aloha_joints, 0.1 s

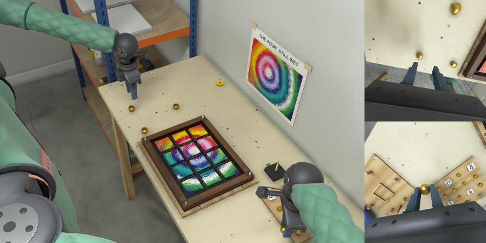R joints 90 57 -111 117 -100 71 -85, 652 -282 112, -1 0 -100, 55 83 0, 24. L joints 46 80 -66 124 73 -77 40, 550 458 105, 0 0 -100, -7 -100 0, 38. Torso joints 781. Base. Camera 144 -589 1029, 37 61 -70, 85 -52 -1
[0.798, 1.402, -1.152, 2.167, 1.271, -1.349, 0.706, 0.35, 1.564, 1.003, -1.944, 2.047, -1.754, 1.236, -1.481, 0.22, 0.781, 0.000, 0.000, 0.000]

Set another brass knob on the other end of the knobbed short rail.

[0.769, 1.419, -1.162, 2.128, 1.261, -1.301, 0.662, 0.35, 1.564, 1.002, -1.944, 2.045, -1.753, 1.236, -1.482, 0.00, 0.781, 0.000, 0.000, 0.000]
